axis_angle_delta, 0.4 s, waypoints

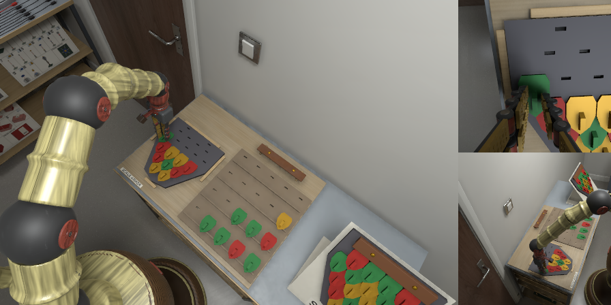R 572 350 52, -12 -1 -99, 0 -100 1, 20. Base. Camera 284 -223 1042, 36 29 -89, 65 -76 2

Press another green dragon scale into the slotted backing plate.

position: -0.6 -1.5 2.1; rotation: -0.31 0.92 0.23 0.2; gripper: 2.0
base: 0.0 0.0 0.0
